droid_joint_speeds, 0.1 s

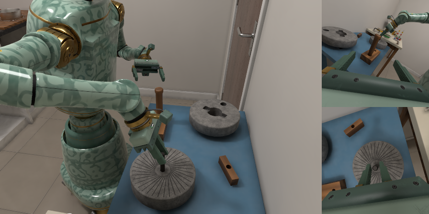R joints -7 103 3 126 -127 58 35, 480 -401 116, 44 0 -90, 0 -100 0, 24. L joints -2 36 -29 144 66 -37 167, 339 25 129, 41 -90 -15, -89 -43 17, 110. Torso joints 213. Camera 575 -841 599, -17 80 -57, 98 20 -2

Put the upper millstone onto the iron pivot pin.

[1.47, 0.02, -1.42, 0.33, -0.31, -0.38, 0.30, 0.78, 0.00, 0.00, 0.00, -0.01, 0.00, 0.00, 0.00, 0.00, 0.001]
